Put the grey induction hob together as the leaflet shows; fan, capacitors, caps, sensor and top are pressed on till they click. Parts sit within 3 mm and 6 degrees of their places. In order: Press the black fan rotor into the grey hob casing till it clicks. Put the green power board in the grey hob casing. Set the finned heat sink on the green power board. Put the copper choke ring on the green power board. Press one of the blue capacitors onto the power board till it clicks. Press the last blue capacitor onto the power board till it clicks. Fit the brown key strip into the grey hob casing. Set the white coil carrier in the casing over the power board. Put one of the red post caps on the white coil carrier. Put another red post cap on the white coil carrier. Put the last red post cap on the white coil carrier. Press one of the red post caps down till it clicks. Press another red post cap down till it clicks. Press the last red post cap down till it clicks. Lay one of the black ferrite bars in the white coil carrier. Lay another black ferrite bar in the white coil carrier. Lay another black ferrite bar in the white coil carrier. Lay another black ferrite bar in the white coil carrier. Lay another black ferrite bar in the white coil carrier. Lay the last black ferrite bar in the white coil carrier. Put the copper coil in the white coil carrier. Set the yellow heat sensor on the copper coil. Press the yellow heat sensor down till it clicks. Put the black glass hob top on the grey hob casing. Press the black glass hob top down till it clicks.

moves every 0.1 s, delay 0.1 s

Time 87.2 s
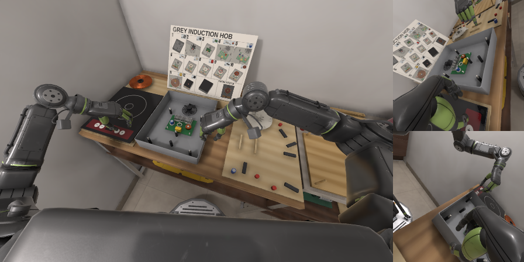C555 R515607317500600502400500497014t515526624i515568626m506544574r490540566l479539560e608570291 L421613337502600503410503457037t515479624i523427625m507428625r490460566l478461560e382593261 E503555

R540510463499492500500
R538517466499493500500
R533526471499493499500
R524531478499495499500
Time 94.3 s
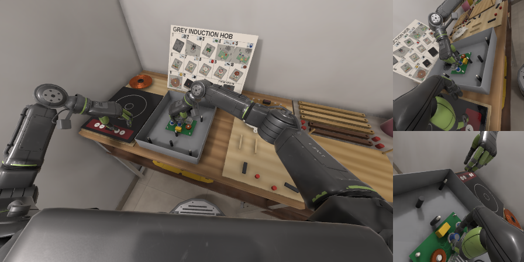C555 R477627356499600501400499505004t515532624i516558625m507545562r490543556l478542551e561578310 L421613337502600503410503457037t515479624i523427625m507428625r490460566l478461560e382593261 E503555

hold
R501500499
R501502499
R501504499
R501506499
R501508499
R501510499500500500500
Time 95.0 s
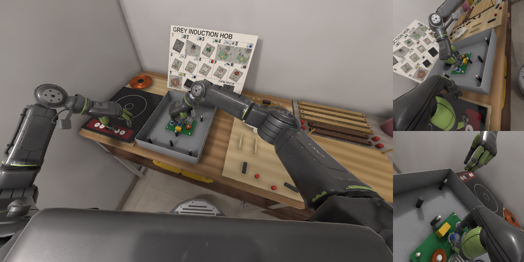C555 R477628357498600501400498505004t515532624i516558625m507545562r490543556l478542551e560578310 L421613337502600503410503457037t515479624i523427625m507428625r490460566l478461560e382593262 E503555

R502512499
R502514499t503529488
R502516499
R502518499
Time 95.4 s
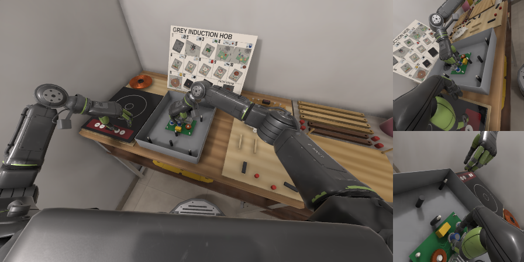C554 R477628357498600502400498505005t515531624i516557625m507545562r490543556l478542551e560579310 L421613338502600503410503457037t515479624i523427625m507428625r490460566l478461560e382593262 E503555

R502520499
R501500501500500500500
R502499500
R501501500499500500500
